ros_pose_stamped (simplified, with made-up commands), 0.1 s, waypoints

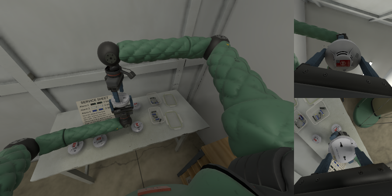R 567 -2 417, 1 0 -100, -94 35 -1, 72. L 568 -1 378, 0 0 100, 0 100 0, 99. Base. Head -17 42. Camera 144 -25 759, 70 -22 -68, -29 -96 0
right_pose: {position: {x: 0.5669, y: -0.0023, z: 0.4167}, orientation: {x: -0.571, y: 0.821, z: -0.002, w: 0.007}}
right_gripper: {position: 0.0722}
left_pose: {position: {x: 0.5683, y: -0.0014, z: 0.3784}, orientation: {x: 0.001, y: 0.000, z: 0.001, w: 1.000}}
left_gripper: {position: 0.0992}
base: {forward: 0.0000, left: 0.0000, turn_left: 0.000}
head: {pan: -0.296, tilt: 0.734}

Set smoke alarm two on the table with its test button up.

right_pose: {position: {x: 0.5680, y: -0.0011, z: 0.4577}, orientation: {x: -0.571, y: 0.821, z: -0.003, w: 0.007}}
left_pose: {position: {x: 0.5723, y: 0.0001, z: 0.3809}, orientation: {x: 0.003, y: 0.014, z: 0.014, w: 1.000}}
left_gripper: {position: 0.0892}
head: {pan: -0.294, tilt: 0.733}
